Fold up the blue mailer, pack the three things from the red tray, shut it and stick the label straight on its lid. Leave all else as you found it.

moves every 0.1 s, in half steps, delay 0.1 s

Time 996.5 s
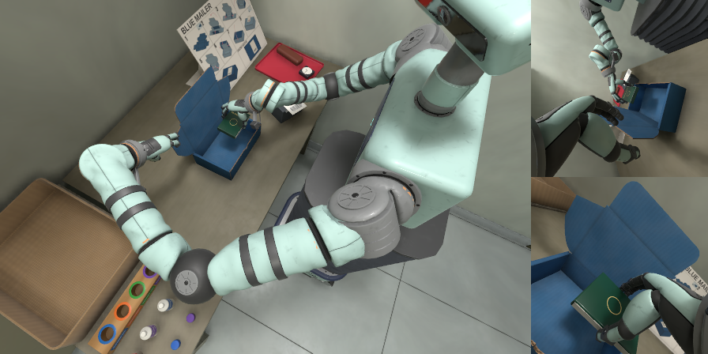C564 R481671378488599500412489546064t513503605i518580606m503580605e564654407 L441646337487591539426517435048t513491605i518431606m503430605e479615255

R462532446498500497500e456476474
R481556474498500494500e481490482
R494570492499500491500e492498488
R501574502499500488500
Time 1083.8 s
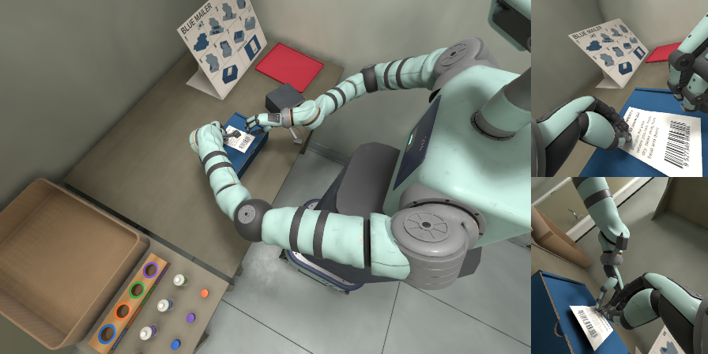C564 R498669372438579500421438501006t513530604i518549605m504549605e602650417 L476682374533593516542501409003t513468604i518453605m503453605e503625283

hold
hold
R473506518
R446514534
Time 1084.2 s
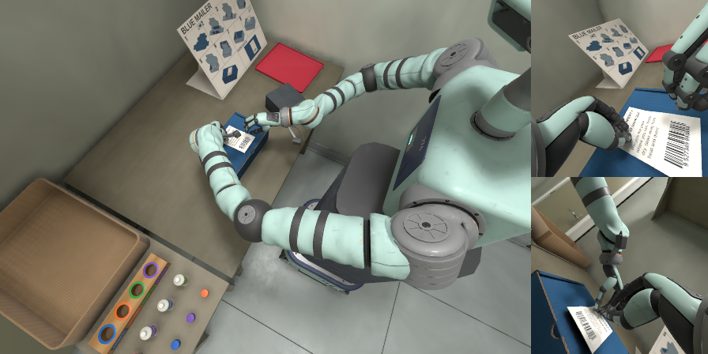C564 R495670374438579501421438501006t513530604i518549605m504549605e601649417 L476682374533593516542501409003t513468604i518453605m503453605e503625283

R431518544
R427520546e453476495
R437526542
R450532533 Lm499479506
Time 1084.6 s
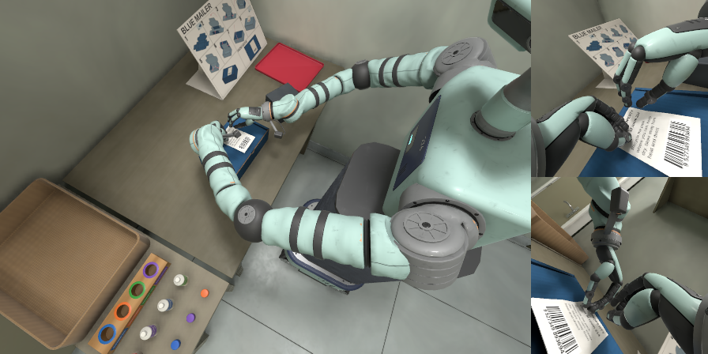C564 R480675383438579500421438501006t513530604i518549605m504549605e591645415 L476682374533593516542501409003t513468604i518453605m503453605e503625283

R472534519
R492534506
R506526498 Lm499479507
R514516493
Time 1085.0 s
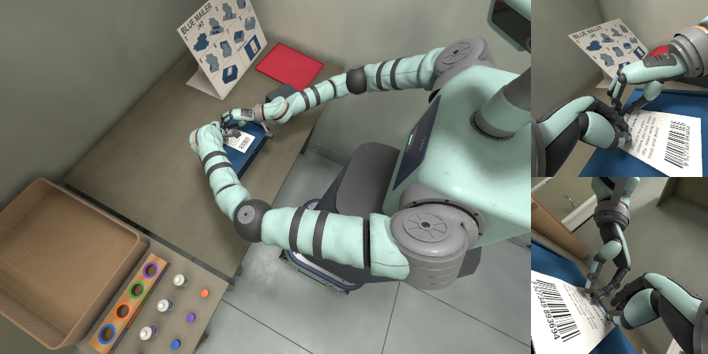C564 R478682385438579500421438501003t513533603i518549605m504549605e590648411 L476682374533593516542501409003t513468604i518453605m504453605e503625283

R522510486 Lm499479507
R530506480t500494502
R534504480t500492503
R534504480t500490503
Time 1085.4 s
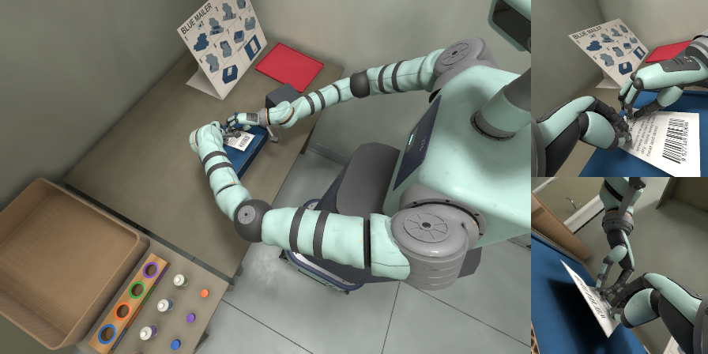C564 R483683381438578501422438501001t513535603i518549605m504549605e595651411 L476682374533593516542501409003t513468604i518453605m504452605e503625283

R534504480t500489503e524510503 Lm498479506
R534506480t500488503e522510504
R533506478t501486503
R533506478t501484504
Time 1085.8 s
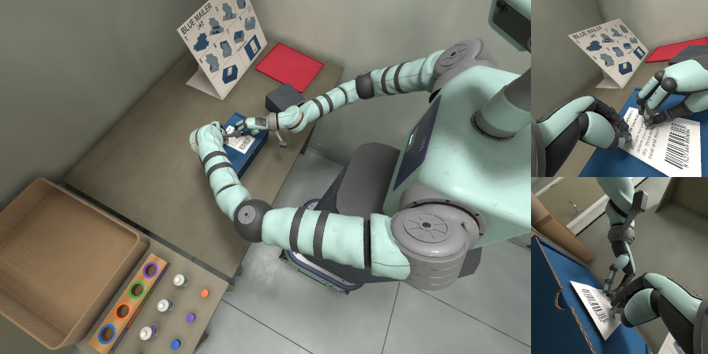C564 R490683377438578501422438501000t512536602i518549605m504549605e600654412 L476682374533593516542501409003t513468604i518453605m503452605e503625283

R533506478t501483504 Lm498479507
R529506476t501483504
R512506471t501483504
R495506467t501482504
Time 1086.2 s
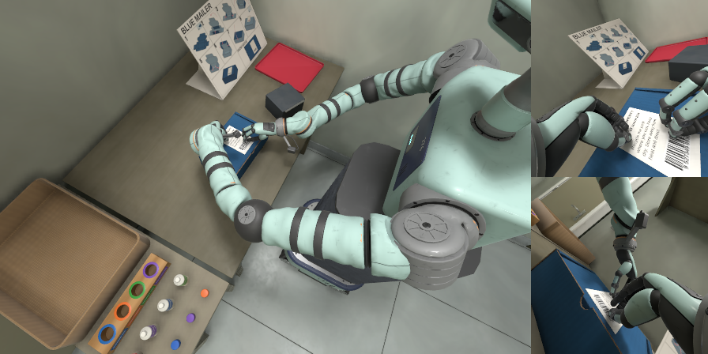C564 R496683371438578501422438501003t511533603i518549605m504549605e604657409 L476682374533593516542501409003t513468604i518453605m503452605e503625283

R484508465
R478508467t505482503e473502474
R471510481t506482503e470496484
R464510500t507481503
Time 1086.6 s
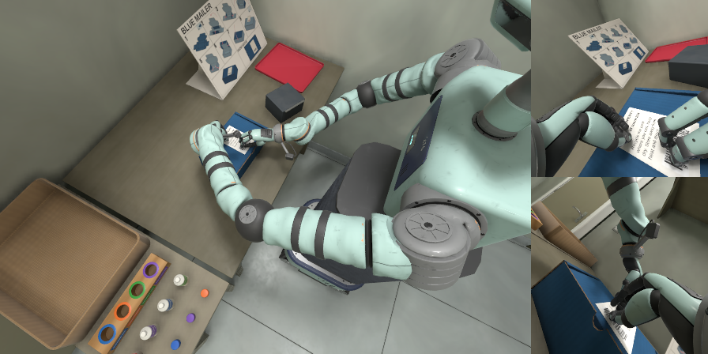C564 R492682365438578501422438500005t510531604i518549605m504549605e599657405 L476682374533593516542501409004t513468604i518453605m503452606e503625283

R461510514t506482502 Lm499480506
R462512518
R474514515 Lm499481506
hold
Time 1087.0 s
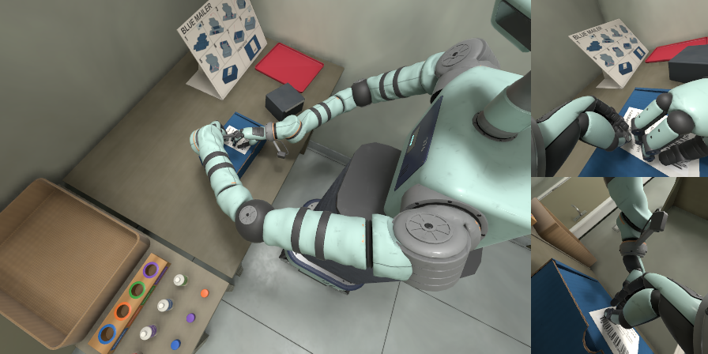C564 R486682367438579500421438501007t519529604i518549605m504549605e594655405 L476682374533593516542501409004t513468604i518453605m503451606e503625283

Rt497484503 Lm499482505
Rt496484503
R495510503t495484503
R495502503t494484502
R498492504t493484502 Lm499483506
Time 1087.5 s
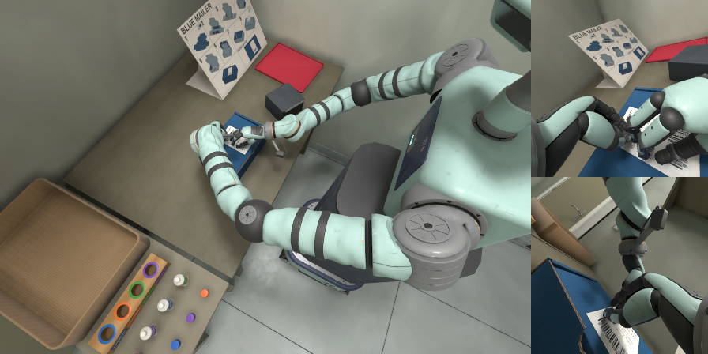C564 R485681367438579500421438501009t519527605i518549605m504549605e594655405 L476682374533593516542501409004t513468604i518453605m503452605e503625283

R503478505t492486501 L503508501
R513466508t491487500i500504500m500504500 L503500501
R528456520t496492499i500510500m500509500 L503490501
R542450534t500497498i500515500m500514500e529476550 L502482496
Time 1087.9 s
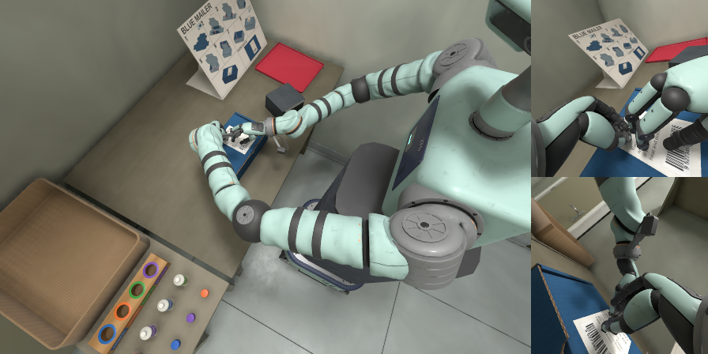C564 R488675370438579501421438501027t510512606i518552605m504553605e596653410 L476681374534593516542500409007t513468604i518453605m503445609e502625283

R551452548499498496500t503496498i500517500m500516500 L498466487m499491502e487478484
R555456557499498488500t503492499i500518500m500518500 L491448475t500504500i500497500m500502498
R554458567502496482500t502487500i500518500m500518500 L482444455501502502500t500509500i500491500m501506495
R553460573502494477500t501484500i500518500m500519500 L477448436502506506500t500514500i500486500m501500495
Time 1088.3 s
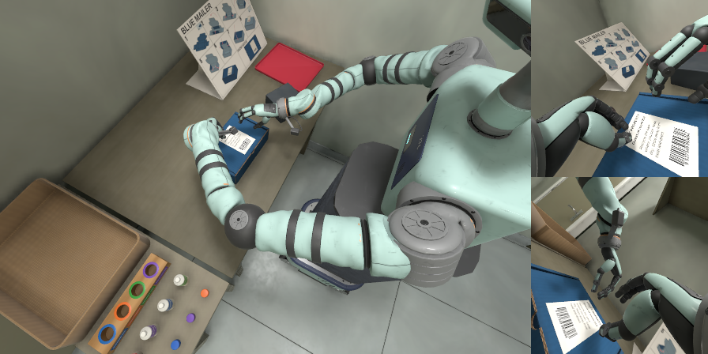C564 R499666383445583500417445499057t513504605i518574606m504574605e604642426 L473672369533593516541501409014t513472604i518450605m503440609e499619275

R554462577501494473500t500485499i500514499m500516500e530392578 L481454424503512515500t500517500i500483500m501493496
R552462578501494473500i500508499e532382570 L488456417504518524500t500519500i500482500m500486498
R551460577501496473500i500503499 L490458413504522528500t500519500i500482500m500484499
R549462573499496474500 L493458413504522528500t500519500i500482500m500483500
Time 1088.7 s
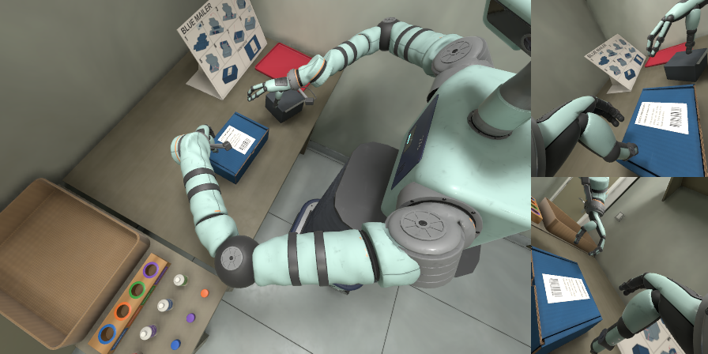C564 R511658400462593499408462495080t513490603i518588605m504589605e612618441 L469662351519597515529509405052t513492604i518428605m503428605e497614256

R541470562500496478500 L494460415503522527500t500517499i500483499m500482500
R531476547501496483500 L493464421505522526500t500512499
R517486525 L493470435504518521500
R506494508 L496476450501514516500m500498500
